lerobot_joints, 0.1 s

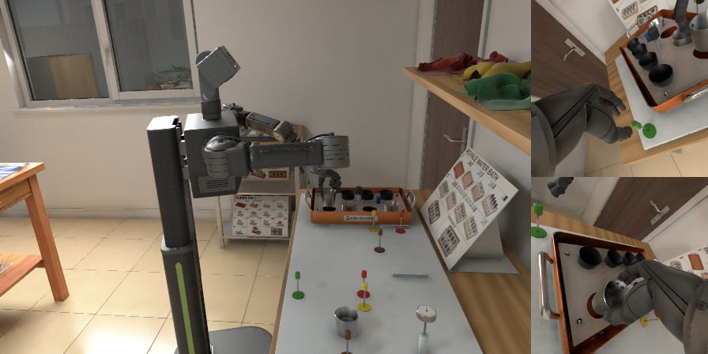R joints 94 17 -108 113 48 -66 86, 460 57 114, -1 -1 -100, 92 40 -1, 48, tips 12 9 105, 20 69 105, 5 69 105, -8 36 47, -18 35 42. L joints 75 82 -88 134 49 -59 57, 432 278 129, -1 0 -100, -99 11 1, 27, tips 13 -20 104, 20 -60 105, 5 -59 105, -8 -34 56, -18 -33 50. Torso joints 749. Base. Camera 62 -1298 709, 11 93 -35, 99 -14 -6
{"right_j1.pos": 93.5, "right_j2.pos": 17.1, "right_j3.pos": -107.8, "right_j4.pos": 112.6, "right_j5.pos": 48.1, "right_j6.pos": -66.1, "right_j7.pos": 85.5, "right_grip.pos": 60, "right_thumb_x.pos": 11.9, "right_thumb_y.pos": 8.6, "right_thumb_z.pos": 104.5, "right_index_x.pos": 20.2, "right_index_y.pos": 69.1, "right_index_z.pos": 105.4, "right_middle_x.pos": 5.3, "right_middle_y.pos": 69.3, "right_middle_z.pos": 105.3, "right_ring_x.pos": -8.4, "right_ring_y.pos": 35.7, "right_ring_z.pos": 47.0, "right_little_x.pos": -18.4, "right_little_y.pos": 35.1, "right_little_z.pos": 42.3, "left_j1.pos": 74.7, "left_j2.pos": 82.3, "left_j3.pos": -87.7, "left_j4.pos": 134.4, "left_j5.pos": 48.9, "left_j6.pos": -59.1, "left_j7.pos": 57.1, "left_grip.pos": 34, "left_thumb_x.pos": 12.7, "left_thumb_y.pos": -19.6, "left_thumb_z.pos": 104.1, "left_index_x.pos": 20.2, "left_index_y.pos": -60.1, "left_index_z.pos": 105.3, "left_middle_x.pos": 5.0, "left_middle_y.pos": -59.2, "left_middle_z.pos": 105.1, "left_ring_x.pos": -8.3, "left_ring_y.pos": -33.8, "left_ring_z.pos": 55.6, "left_little_x.pos": -17.5, "left_little_y.pos": -32.7, "left_little_z.pos": 50.0, "t1.pos": 748.9, "forward.pos": 0.0, "left.pos": 0.0, "turn_left.pos": 0.0}

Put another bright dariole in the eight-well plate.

{"right_j1.pos": 92.8, "right_j2.pos": 17.2, "right_j3.pos": -108.1, "right_j4.pos": 112.4, "right_j5.pos": 47.0, "right_j6.pos": -65.8, "right_j7.pos": 85.9, "right_grip.pos": 41, "right_thumb_x.pos": 12.0, "right_thumb_y.pos": 20.4, "right_thumb_z.pos": 103.6, "right_index_x.pos": 19.7, "right_index_y.pos": 64.1, "right_index_z.pos": 105.5, "right_middle_x.pos": 5.2, "right_middle_y.pos": 62.6, "right_middle_z.pos": 104.2, "right_ring_x.pos": -8.6, "right_ring_y.pos": 35.1, "right_ring_z.pos": 46.9, "right_little_x.pos": -18.1, "right_little_y.pos": 35.1, "right_little_z.pos": 42.2, "left_j1.pos": 74.7, "left_j2.pos": 82.4, "left_j3.pos": -87.7, "left_j4.pos": 134.4, "left_j5.pos": 48.9, "left_j6.pos": -58.9, "left_j7.pos": 57.1, "left_grip.pos": 34, "left_thumb_x.pos": 12.5, "left_thumb_y.pos": -19.1, "left_thumb_z.pos": 104.3, "left_index_x.pos": 20.1, "left_index_y.pos": -60.3, "left_index_z.pos": 105.3, "left_middle_x.pos": 4.9, "left_middle_y.pos": -59.2, "left_middle_z.pos": 105.0, "left_ring_x.pos": -7.7, "left_ring_y.pos": -33.9, "left_ring_z.pos": 55.3, "left_little_x.pos": -18.0, "left_little_y.pos": -33.0, "left_little_z.pos": 49.5, "t1.pos": 749.0, "forward.pos": -0.1, "left.pos": -0.2, "turn_left.pos": 0.0}
